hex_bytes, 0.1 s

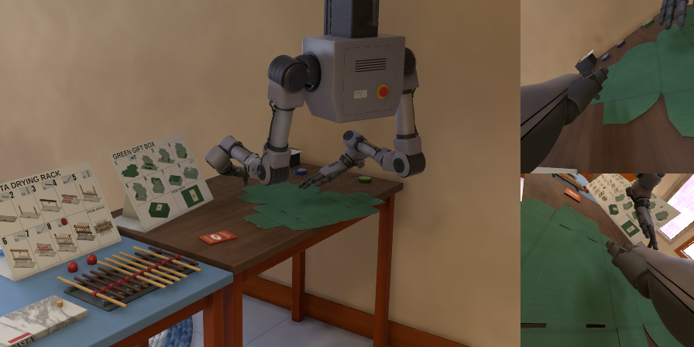R 256 872 2671, -16 99 -5, -97 -16 -16, 29, tips 56 104 74, 30 143 97, 5 153 102, -20 145 98, -44 120 89. L -80 858 2676, 12 97 20, -43 23 -87, 11, tips 55 -104 74, 30 -143 97, 5 -115 124, -20 -142 101, -44 -121 87. Base. Camera 1707, 0 28 96, 100 0 0

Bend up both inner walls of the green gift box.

7E07277957B9848772B2B8008008008008008008008008008008008008008008008DD8B67A481683589AE27800800800800800800800800800800800800800800800800800800
